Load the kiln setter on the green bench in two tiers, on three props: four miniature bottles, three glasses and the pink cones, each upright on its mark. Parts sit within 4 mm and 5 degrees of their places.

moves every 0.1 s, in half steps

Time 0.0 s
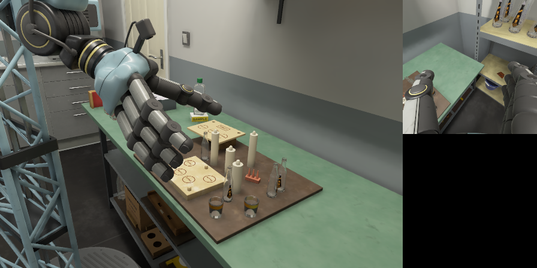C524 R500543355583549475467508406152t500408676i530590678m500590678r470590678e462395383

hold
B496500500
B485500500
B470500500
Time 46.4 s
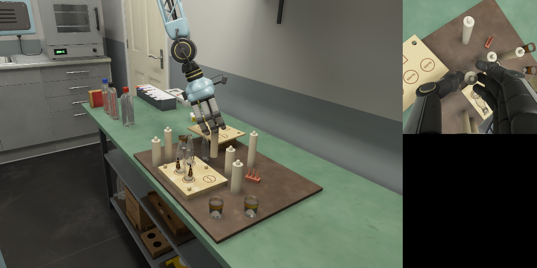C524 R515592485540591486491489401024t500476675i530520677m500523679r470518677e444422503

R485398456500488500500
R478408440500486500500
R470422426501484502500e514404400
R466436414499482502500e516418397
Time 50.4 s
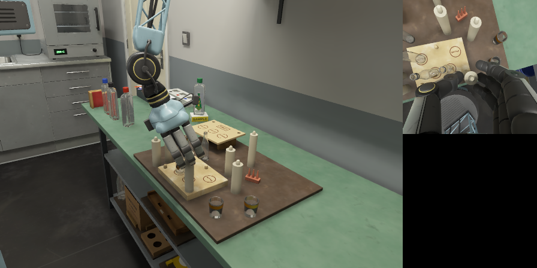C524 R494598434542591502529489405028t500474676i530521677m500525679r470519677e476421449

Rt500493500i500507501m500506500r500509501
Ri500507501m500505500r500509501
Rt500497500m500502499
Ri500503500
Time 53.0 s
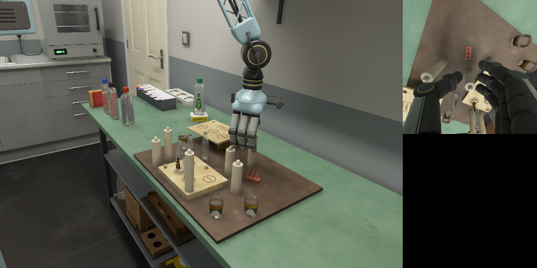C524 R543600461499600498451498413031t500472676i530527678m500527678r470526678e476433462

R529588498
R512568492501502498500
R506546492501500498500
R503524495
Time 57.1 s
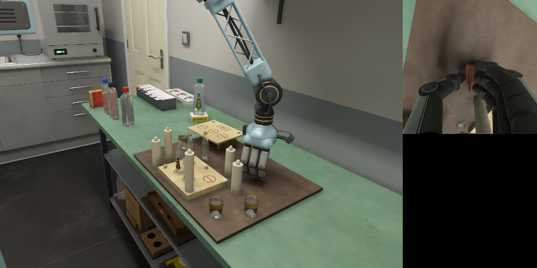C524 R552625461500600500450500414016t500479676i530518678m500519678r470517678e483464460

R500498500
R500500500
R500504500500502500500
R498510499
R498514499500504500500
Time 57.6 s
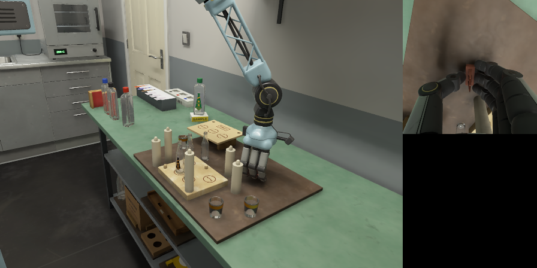C524 R552627461500600500449500414016t500479676i530518678m500519678r470517678e483465460

R498512501
R498508501
hold
hold
hold
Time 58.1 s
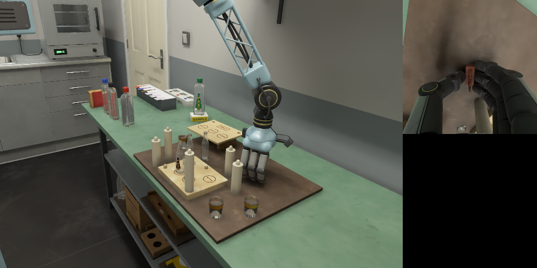C524 R552628461500600500448500415016t500479676i530518678m500519678r470517678e483466460

Rt500502500i500499500m500498500r500499500
Rt500499500i500499500m500499500r500499500
Ri500501500m500501500r500501500
hold
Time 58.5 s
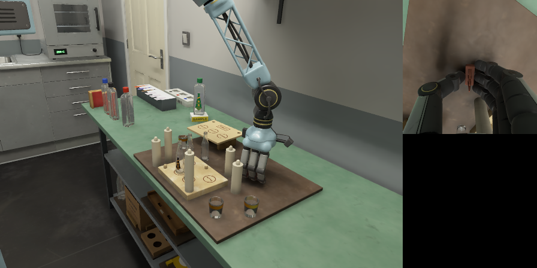C524 R552628461500600500448500415019t500478676i530519678m500520679r470518678e483466460

Rt500499500i500502500m500502500r500502500
Ri500502500r500502500
Rt500495500i500505500m500505500r500506500
Rt500495500i500506500r500506500
hold
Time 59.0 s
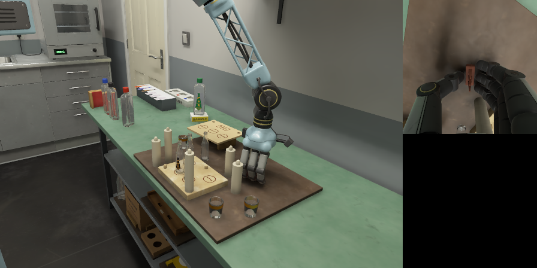C524 R552628461500600500448500415026t500474676i530523678m500524679r470523678e483466460

Ri500502500
hold
Rr500501500
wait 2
R500482500t500501500i500499500m500499500r500499500
R500460500
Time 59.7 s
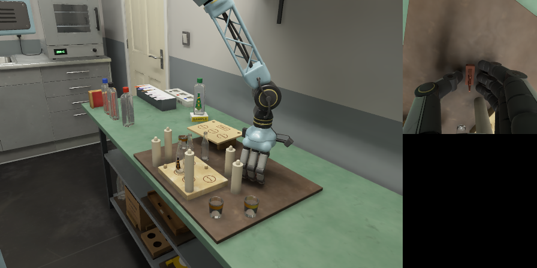C524 R552627461500600500448500415029t500473676i530525678m500525679r470526678e483465460

R501432502e495434497
R495414504
R488404508495490497500
R477408513492478494500
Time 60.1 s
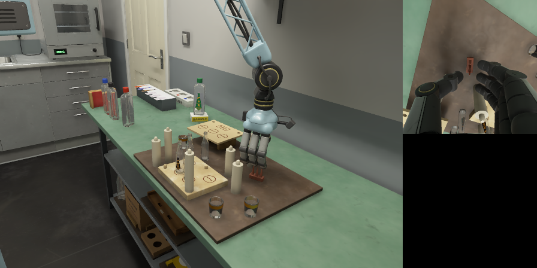C524 R551611461501600499450500413028t500473676i530525678m500524678r470525678e481449461

R466420520489470493500
R459432523489466491500
R452446527489466491500
R446456530491466490500
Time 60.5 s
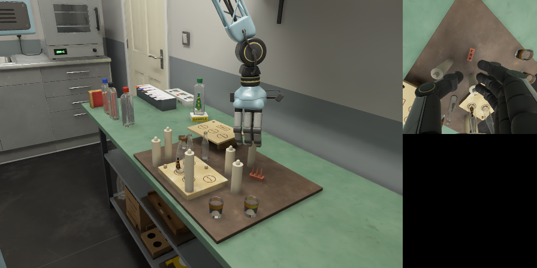C524 R543596466509599493471496404028t500474676i530525678m500524678r470525678e472431470

R443468532490468488500
R441476532492468488500
R439486533492466488500
R438492531494466487500
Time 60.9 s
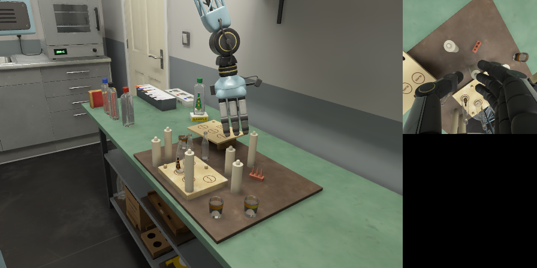C524 R531590473521597491495492400027t500474676i530525678m500524678r470525678e463420479

R438496531494468487500
R439498533494468487500
R437500535496466487500
R435502534498466486500
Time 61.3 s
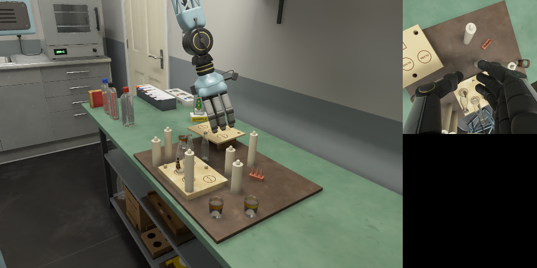C524 R518590481532595494519488403027t500474676i530525678m500524678r470525678e455416487

R434502532499468488500e462496540
R437504533499470488500
R442508536500472487500
R453512531501478489500
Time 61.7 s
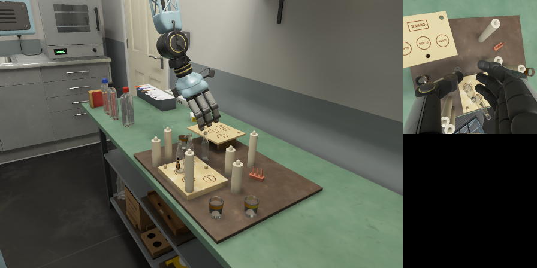C524 R505590488541591502539484409027t500474676i530525678m500524678r470525678e447416496

R473516521500484494500
R489518512501488496500
R497514505
hold
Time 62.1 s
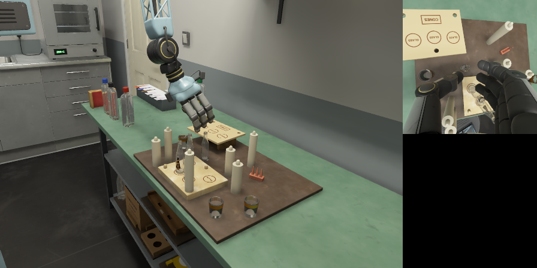C524 R501594492545589506546483413027t500474676i530525678m500524678r470525678e445419500

hold
hold
R505516503
R512534505
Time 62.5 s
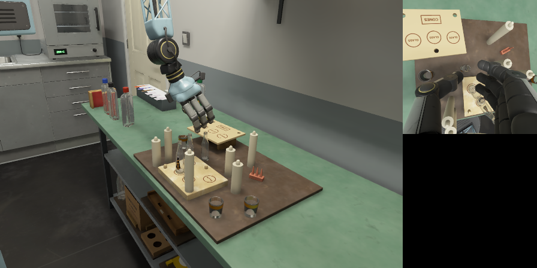C524 R502595492545589506546483413027t500474676i530525678m500524678r470525678e446421500

R517548509
R520550511
R517542509
R511528507
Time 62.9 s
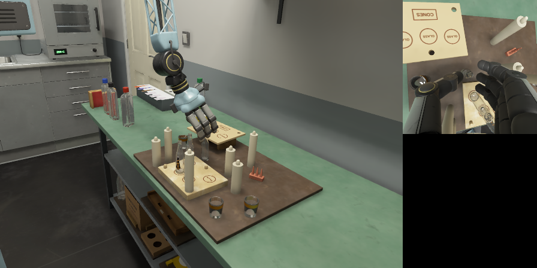C524 R506605494544589506546483413027t500474676i530525678m500524678r470525678e450430501

R505514503
hold
hold
hold
Rt500504500i500496500m500495500r500497500
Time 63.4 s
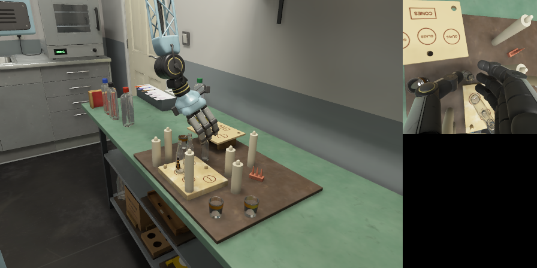C524 R506607494545589506546483413027t500474676i530525678m500524678r470525678e450432502

Rt500506500i500493500m500494500r500493500
Ri500495500m500494500r500490500
Rt500506500i500494500m500494500r500495500
Rt500506500i500494500m500494500r500495500
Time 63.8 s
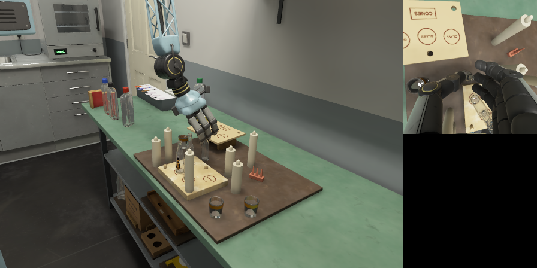C524 R506607494545589506546483413015t500479676i530518678m500518679r470516678e450432502

Rt500502499i500498499m500498499r500499499
Rt500504498i500499499m500497498r500498499
Rt500505497i500499499m500496498r500498499
Rt500505498
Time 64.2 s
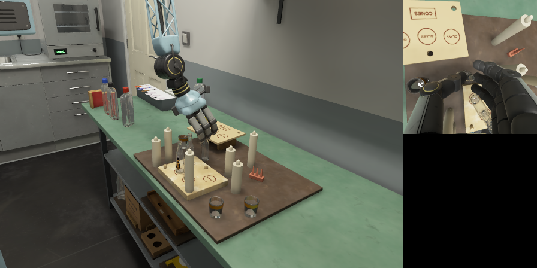C524 R506607494545589506546483413011t500482675i530515677m500517678r470514677e450432502

Rr500498500
hold
hold
R500482500
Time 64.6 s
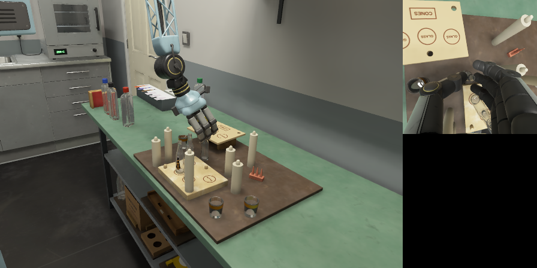C524 R506606494544589506546483413011t500482675i530514677m500517678r470513677e450432502

R501466496
R501452481
R503450460501502502500e502450472
R507456433501504502500e517456458
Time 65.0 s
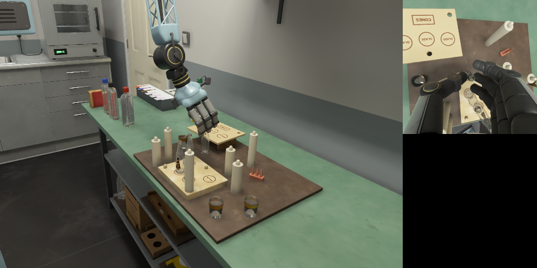C524 R507597488544590506546483413011t500482675i530514677m500517678r470512677e450424498

R509466412498506501500e531464443
R510476401500508500500e540474436
R510484399500508500500e541482436
R508490400500506500500e543490435
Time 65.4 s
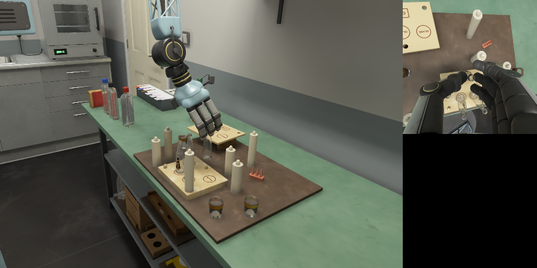C524 R508592468545589503541483410011t500482675i530514677m500517678r470512677e457418485

R507498404500506500500
R507510417
R506522436498504501500
R504528463
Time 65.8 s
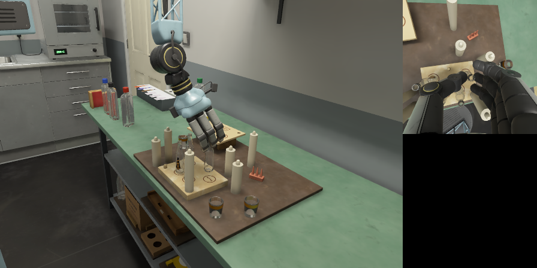C524 R510595451544590502538483409011t500482675i530514677m500517678r470512677e465419474

R502528485500502500500
R499520496
hold
hold
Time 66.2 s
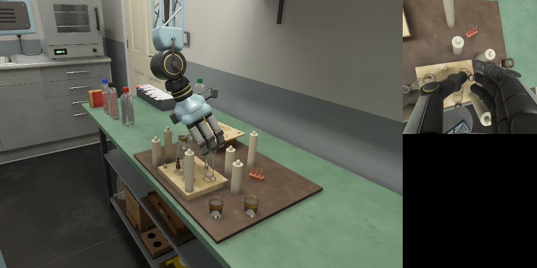C524 R510598450544590502538483409011t500482675i530514677m500517678r470512677e468423473

Ri500499500m500494498
hold
R502506499
R502512499
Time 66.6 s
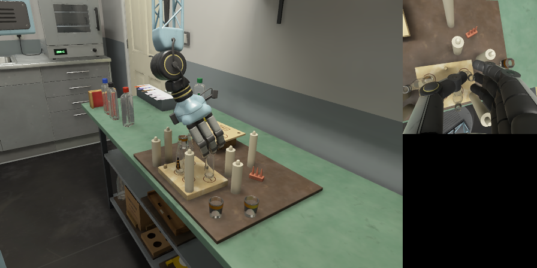C524 R510599450544590502538483409011t500482675i530514677m500517678r470512677e468424473

R500514500
R500512500
R500508500
hold
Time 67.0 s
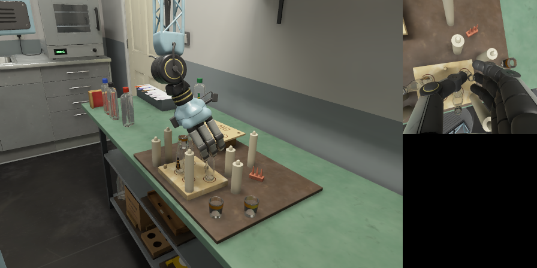C524 R510601450544590502538483409011t500482675i530514677m500517678r470512677e469426473

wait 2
Rt500502500m500497499
Rt500501500m500499500
Rt500499500i500501500m500501500r500501500
Rm500501500
Rt500499500i500502500m500501500r500502500
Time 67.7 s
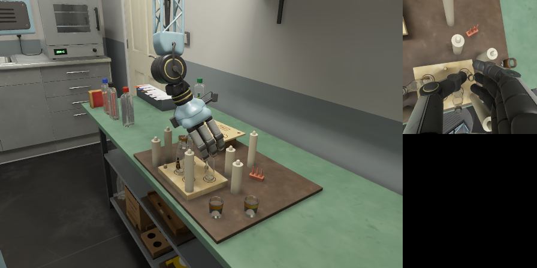C524 R510601450544590502538483409014t500481675i530514677m500518679r470513677e469426473

Rt500498500i500502500m500501500r500502500
Rt500494500i500506500m500505500r500506500
Rt500493500i500508501r500509501
hold
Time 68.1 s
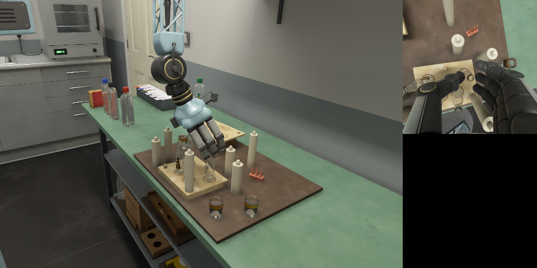C524 R510601450544590502538483409023t500476676i530521678m500522679r470520678e469426473

Rt500497500
Ri500502500
hold
Rr500501500
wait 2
R493482498t500497500i500504500m500504499r500504500
R489464497t500493500i500507500m500507499r500507500
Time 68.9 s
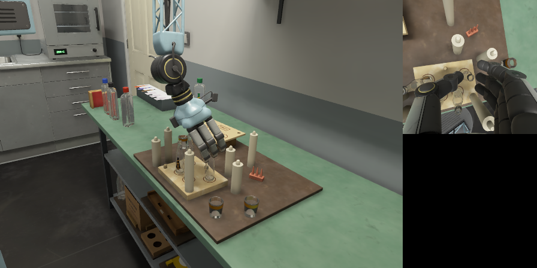C524 R510600450544590502538483409027t500474676i530524678m500524678r470524678e468425473

R498452507
R515450523e475450501
R543452546502502501500e473452502
R563456565504504501500
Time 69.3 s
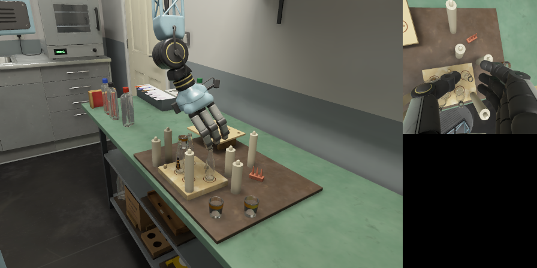C524 R513590455544590502537484409039t500468676i530530678m500530678r470530678e464415472

R573464572504504501500
R578470573502504501500
R578480573503504503500
R580486572504504501500
